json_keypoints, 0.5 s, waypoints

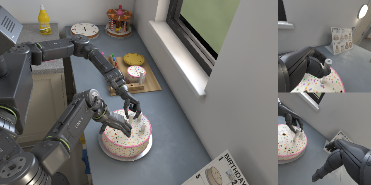R 462 -181 1181, 0 0 -100, 100 0 0, 81, tips 13 -10 103, 18 89 104, 3 90 105, -11 90 102, -24 88 86. L 558 -25 1083, -12 -76 -64, -99 16 0, 16, tips 13 -24 104, 20 -53 105, 6 -53 105, -9 -35 48, -18 -35 43. Base. Camera 371 -753 1909, 20 72 -67, 98 -16 12
{"right": {"points": [461.8, -181.5, 1301.4, 411.6, -181.2, 1181.3, 512.2, -181.4, 1181.4], "thumb": [12.6, -10.4, 103.3], "index": [17.7, 89.0, 104.3], "middle": [3.3, 89.6, 105.3], "ring": [-10.5, 89.9, 102.2], "little": [-23.7, 87.8, 85.8]}, "left": {"points": [572.6, 66.6, 1159.2, 539.8, -21.8, 1082.8, 575.7, -27.6, 1082.8], "thumb": [13.2, -24.0, 104.1], "index": [19.6, -53.2, 104.9], "middle": [5.6, -52.7, 104.8], "ring": [-8.5, -35.1, 47.8], "little": [-18.1, -34.7, 43.0]}, "base": [0.0, 0.0, 0.000]}

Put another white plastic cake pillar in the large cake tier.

{"right": {"points": [461.8, -181.8, 1301.4, 411.6, -181.4, 1181.3, 512.2, -181.5, 1181.4]}, "left": {"points": [572.6, 66.0, 1099.2, 547.1, -23.5, 1022.7, 568.4, -27.0, 1022.7], "thumb": [13.7, -31.0, 102.3], "index": [19.1, -50.0, 104.0], "middle": [5.1, -49.7, 103.7], "ring": [-8.6, -35.3, 47.7], "little": [-17.8, -34.8, 42.9]}, "base": [0.0, -0.1, 0.000]}
